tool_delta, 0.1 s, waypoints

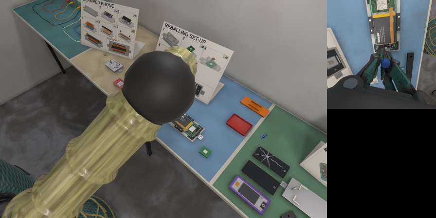R 48 759 591, 0 100 0, -92 0 -39, 8. Base. Camera 856, -1 81 58, 100 1 0

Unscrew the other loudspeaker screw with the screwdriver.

R501507502499500464498 B500500500
